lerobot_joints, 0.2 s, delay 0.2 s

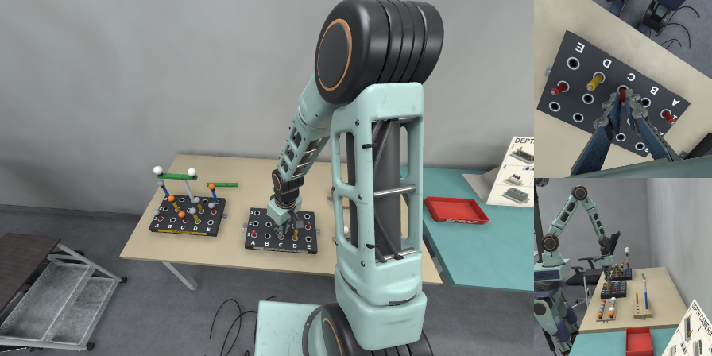R joints -12 32 7 132 -12 17 -16, 361 111 81, -1 0 -100, -70 71 1, 10. Torso joints 422. Base. Camera -1 140 758, 67 5 -74, 7 -100 0
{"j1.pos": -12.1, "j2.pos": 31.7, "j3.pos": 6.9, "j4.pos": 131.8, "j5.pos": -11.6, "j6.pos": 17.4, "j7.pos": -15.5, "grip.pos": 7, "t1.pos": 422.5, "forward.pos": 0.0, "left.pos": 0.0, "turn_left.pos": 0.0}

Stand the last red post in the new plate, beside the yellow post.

{"j1.pos": -12.2, "j2.pos": 32.0, "j3.pos": 6.8, "j4.pos": 131.7, "j5.pos": -11.7, "j6.pos": 17.2, "j7.pos": -15.4, "grip.pos": 0, "t1.pos": 422.4, "forward.pos": -0.1, "left.pos": 0.2, "turn_left.pos": 0.0}
